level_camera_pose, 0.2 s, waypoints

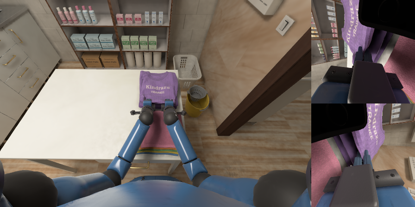R 81 714 517, 1 50 87, 0 -87 50, 8. L -48 714 518, 1 50 87, -1 87 -50, 8. Base. Head 0 55. Camera 1582, 0 82 57, 100 0 0
R520679379501550587500413550008 L488678380501550587499587450008 B500500500 E500500

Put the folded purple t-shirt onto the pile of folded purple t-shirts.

R520678379501550587500413550028 L488679379501550587499587450028
